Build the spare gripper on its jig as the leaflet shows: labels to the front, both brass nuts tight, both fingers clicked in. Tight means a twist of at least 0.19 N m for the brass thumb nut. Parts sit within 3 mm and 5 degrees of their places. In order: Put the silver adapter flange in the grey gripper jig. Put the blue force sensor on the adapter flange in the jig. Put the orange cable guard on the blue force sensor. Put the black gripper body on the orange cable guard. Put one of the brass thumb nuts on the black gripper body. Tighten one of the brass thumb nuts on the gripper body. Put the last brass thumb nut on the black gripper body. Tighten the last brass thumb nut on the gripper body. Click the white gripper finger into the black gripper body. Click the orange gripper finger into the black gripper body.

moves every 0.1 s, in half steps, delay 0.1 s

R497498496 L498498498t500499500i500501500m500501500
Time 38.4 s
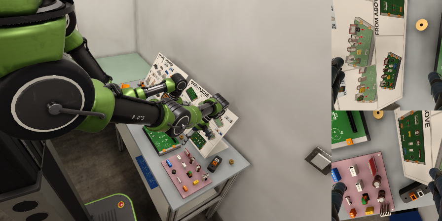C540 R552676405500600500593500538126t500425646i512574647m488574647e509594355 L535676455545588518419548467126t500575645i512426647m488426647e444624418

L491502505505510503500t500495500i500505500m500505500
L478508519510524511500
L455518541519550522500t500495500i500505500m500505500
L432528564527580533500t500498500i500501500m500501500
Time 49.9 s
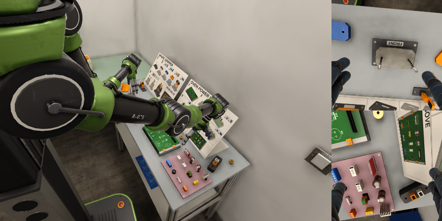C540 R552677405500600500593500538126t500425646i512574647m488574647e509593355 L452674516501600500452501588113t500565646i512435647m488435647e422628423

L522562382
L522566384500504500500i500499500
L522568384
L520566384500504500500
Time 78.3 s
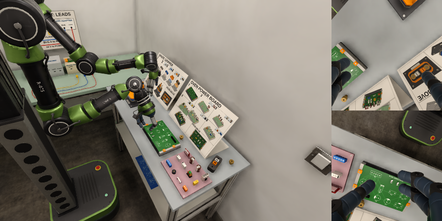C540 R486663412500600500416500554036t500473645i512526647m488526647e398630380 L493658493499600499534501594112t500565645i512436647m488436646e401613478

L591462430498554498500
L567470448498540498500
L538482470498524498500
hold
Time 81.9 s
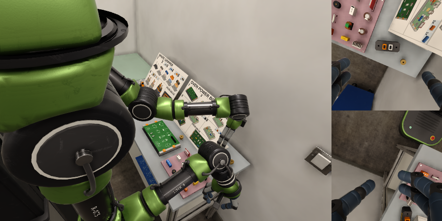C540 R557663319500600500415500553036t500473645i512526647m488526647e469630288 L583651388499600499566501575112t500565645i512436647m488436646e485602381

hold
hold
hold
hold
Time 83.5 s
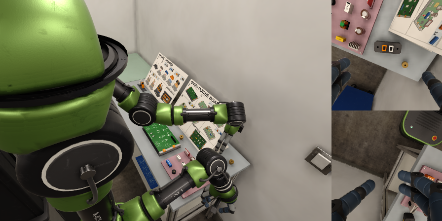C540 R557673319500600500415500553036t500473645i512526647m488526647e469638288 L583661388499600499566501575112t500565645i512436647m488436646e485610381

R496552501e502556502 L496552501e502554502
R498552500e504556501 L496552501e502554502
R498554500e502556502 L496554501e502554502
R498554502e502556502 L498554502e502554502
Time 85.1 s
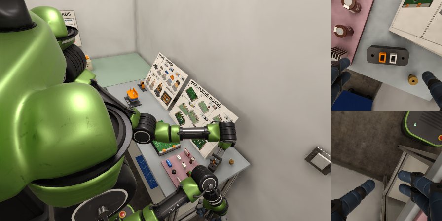C540 R557696319500600500415500553036t500473645i512526647m488526647e469664288 L582685388499600499566501575112t500565645i512436647m488436646e485635381

L495544505
L495552505
L495556505
L495554505
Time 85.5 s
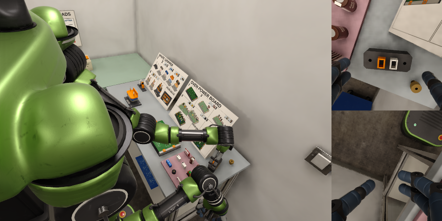C540 R557696319500600500415500553036t500473645i512526647m488526647e469664288 L582692388499600499566501575112t500565645i512436647m488436646e484636381

L494552503
L494548503
L496544501
L498534500
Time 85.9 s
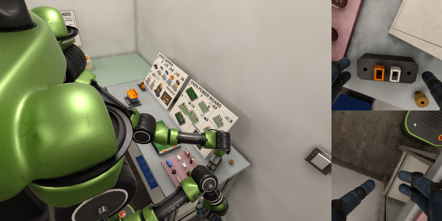C540 R557696319500600500415500553036t500473645i512526647m488526647e469664288 L582701389499600499566501575112t500565645i512436647m488436646e484636381

L498524500
hold
hold
hold
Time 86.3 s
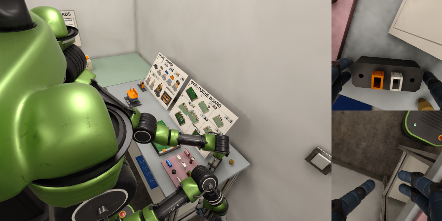C540 R557697319500600500415500553036t500473645i512526647m488526647e469664288 L582705389499600499566501575112t500565645i512436647m488436646e485635381

Lt500496500i500504500m500505500
Lt500489500i500511500m500511500
Lt500495501i500503501m500504501
Lt500498500i500502500m500503500
Lt500499500m500501500
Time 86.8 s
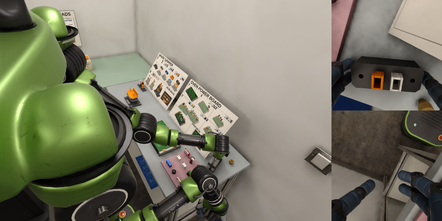C540 R557697319500600500415500553036t500473645i512526647m488526647e469664288 L582705389499600499566501575098t500558646i512443647m488443646e485635381

Lt500492500i500507500m500508500
Lt500485501i500512501m500512501
Lt500481501i500514501m500515501
hold
Lt500481500i500514500m500516500
hold
hold
Lm500515501
hold
Lt500483501i500512501m500514501
Lt500484501
Li500511501m500514501
L496496503
Li500512501
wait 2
L496486501
L496474501
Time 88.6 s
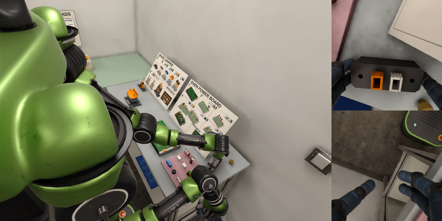C540 R557697319500600500415500553036t500473645i512526647m488526647e469664288 L582705389499600499566501575095t500556645i512444647m488444646e485636382

L496452501
L496434501
L492418497
L483416492
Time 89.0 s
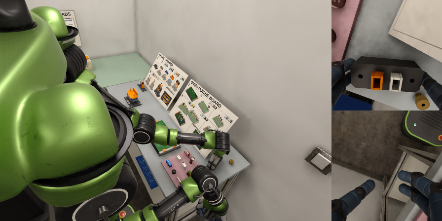C540 R557697319500600500415500553036t500473645i512526647m488526647e469664288 L581700389499600499566501575095t500556645i512444647m488444646e484637382

L454426478
L425440468500498500500
L394460479500492500500
R500498502 L374478498500484500500
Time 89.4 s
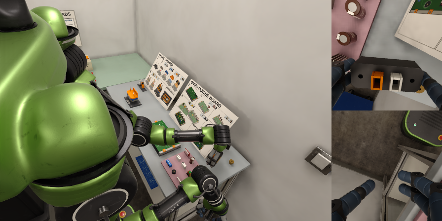C540 R557697319500600500415500553036t500473645i512526647m488526647e469664288 L576688386500600499566501575095t500556645i512444647m488444646e479641381

R510496513500496500500 L366490525500478502500
R526494529500490500500 L367496545500474502500
R552492553500480500500 L369498559500470502500
R575488574500472498500 L372498563500470502500
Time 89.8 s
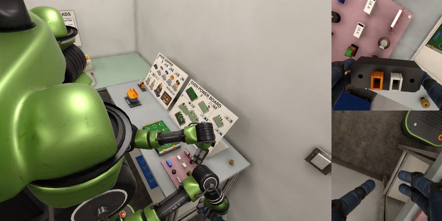C540 R558696321499600500414499552036t500473645i512526647m488526647e471664289 L556685388500600499558500582095t500556645i512444647m488444646e463652382

R591486588500466498500 L372498563500468502500
R598484595500462498500 L372498563502468502500
R599484599500462500500 L372498563502468502500
R597484601500462500500 L377498560502470502500
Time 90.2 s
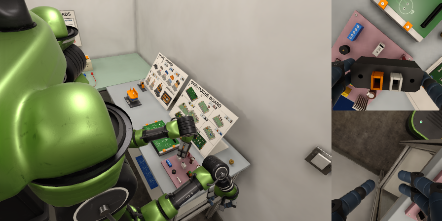C540 R572695334500600500407500536036t500473645i512526647m488526647e485662297 L536685397500600499543500590095t500556645i512444647m488444646e447659385

R592486606502462500500 L398498551500476500500
R587488611502462500500 L424498537500482500500
R579492618502464500500 L453498523
R574496623500464500500
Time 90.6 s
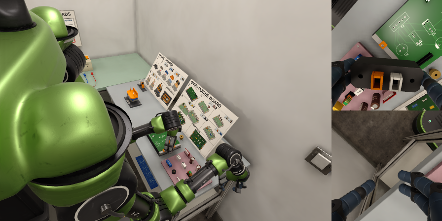C540 R587693351499600499401499515036t500473645i512526647m488526647e500657308 L519685406501600499530500596095t500556645i512444647m488444646e433662386

R565500628500466502500 L490498503
R557502631502468502500
R551504630503468504500
R546504627502470502500
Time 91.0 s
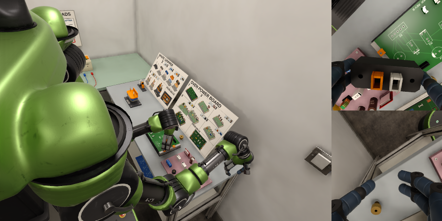C540 R599693372497600499400497496036t500473645i512526647m488526647e514648321 L516685407500600500528500596095t500556645i512444647m488444646e431663386

R537502606502476502500
R525502579502482502500
R514500544
R505500520502494500500
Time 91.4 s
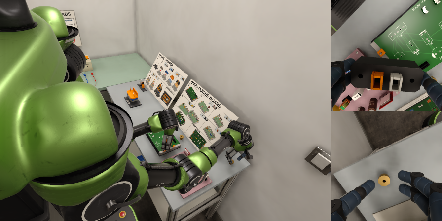C540 R606694390496600498402495482036t500473645i512526647m488526647e524636332 L516685407500600500528500596095t500556645i512444647m488444646e431663386

hold
hold
hold
hold
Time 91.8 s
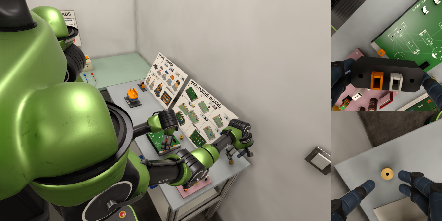C540 R606694393496600499402495479036t500473645i512526647m488526647e525634334 L516685407500600500528500596095t500556645i512444647m488444646e431663386

hold
hold
L500498498
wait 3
R498504498
R498514498
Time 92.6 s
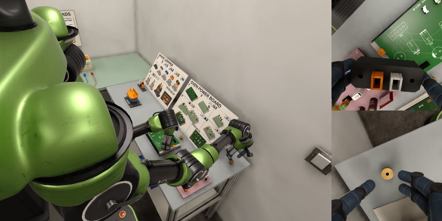C540 R606694393496600499402496479036t500473645i512526647m488526647e525634334 L516685407500600500528500596095t500556645i512444647m488444646e431663386

R498528498
R497538496
R497540496
R495536497
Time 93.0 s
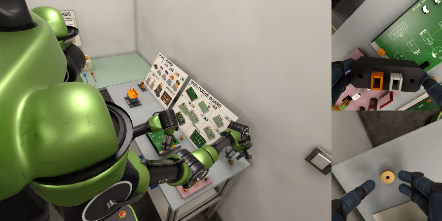C540 R606699393496600499402495479036t500473645i512526647m488526647e525633334 L516685407500600500528500596095t500556645i512444647m488444646e431663386

R498526498
R498516498
R498508500
hold
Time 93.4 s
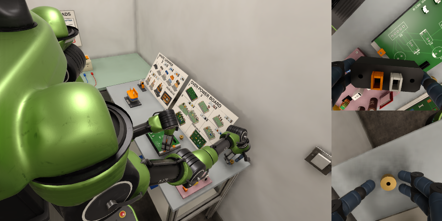C540 R606703392496600499402495479036t500473645i512526647m488526647e526633334 L516685407500600500528500596095t500556645i512444647m488444646e431663386

hold
Rt500504500i500495500m500495500
Rt500512500i500488500m500488500
Ri500487500m500487500
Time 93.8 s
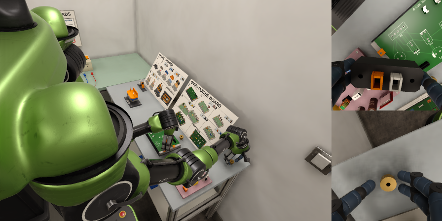C540 R606704393496600499402496479032t500475645i512524647m488524647e526633334 L516685407500600500528500596095t500556645i512444647m488444646e431663386

Rt500503500i500498499m500498499
Rt500503499i500497499m500497499
Rt500506497i500495497m500495497
Rt500508497i500493498m500493498
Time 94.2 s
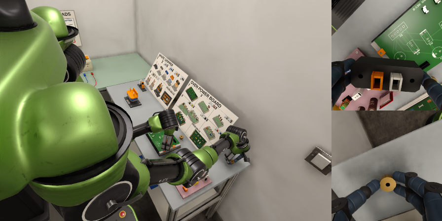C540 R606704393496600499402496479018t500482645i512517646m488517646e526633334 L516685407500600500528500596095t500556645i512444647m488444646e431663386

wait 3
R498496498m500494498
hold
R497494496
hold
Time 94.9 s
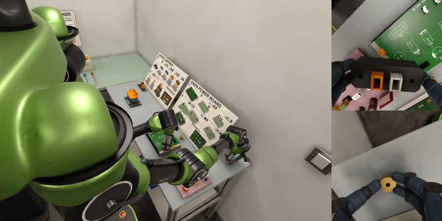C540 R606704393496600499402496479015t500483644i512515646m488515646e526633334 L516685407500600500528500596095t500556645i512444647m488444646e431663386

hold
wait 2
R498496498 L498494498
R498486498e503484504 L498486498e504488499
R498472498e503470504 L498472498e504474499
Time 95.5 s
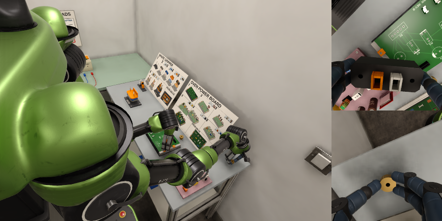C540 R606703392496600499402496479015t500483644i512515646m488515646e526633334 L516685407500600500528500596095t500556645i512444647m488444646e431663386

R498456498e503454504 L498456498e506458501
R496442499e502446502 L498440498e508448501
R496430499e502442502 L498430498e510444501
R496432499e502440502 L498432500e508442501
